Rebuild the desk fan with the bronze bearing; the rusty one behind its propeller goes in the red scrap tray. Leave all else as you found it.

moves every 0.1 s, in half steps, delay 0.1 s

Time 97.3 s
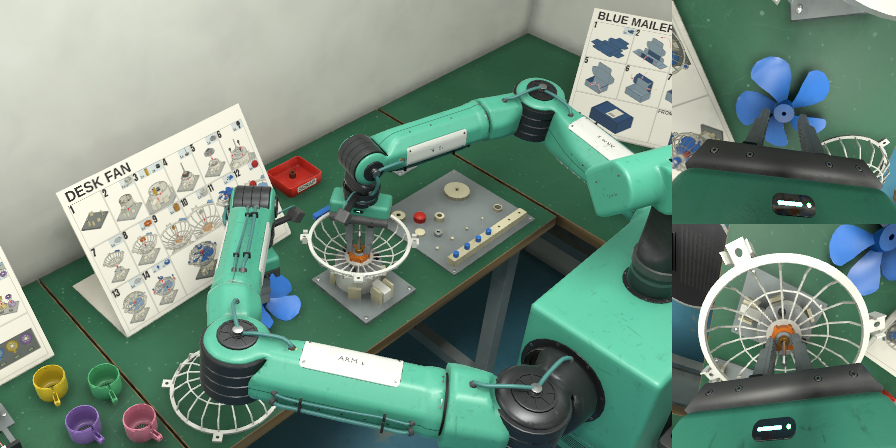C541 R515774545500600500402500522028e600717583 L468787528501600500546500411041e470725434

hold
R504490500
R504472500
R503454499
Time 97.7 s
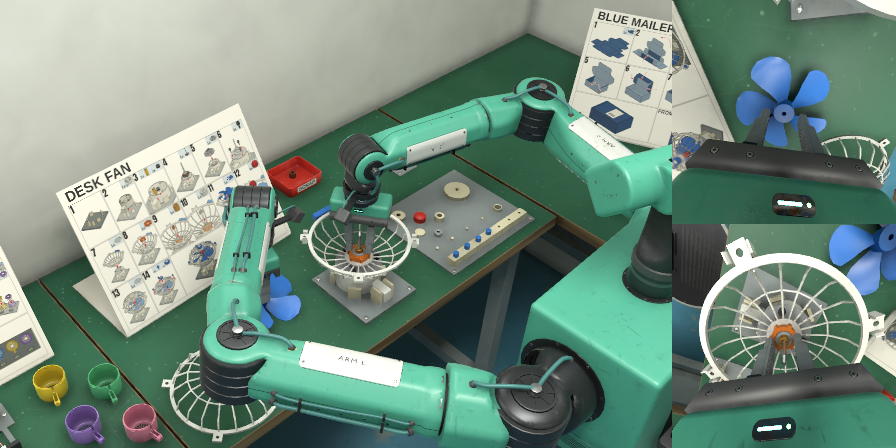C541 R515772545500600500402500522028e600716583 L468787528501600500546500411041e470725434

R503440499
R506436502500498500500
R513438510500492500500
R530452523500478500500
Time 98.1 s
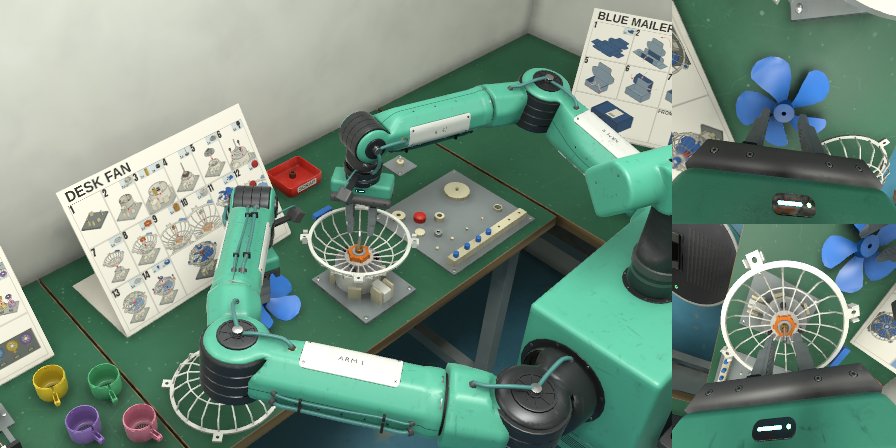C541 R516760545500600500402500520028e601711582 L468787528501600501546500411041e470725434

R553476541500460500500
R571498555500448500503
R577508559500442500500
R577514559500442500500e578520542
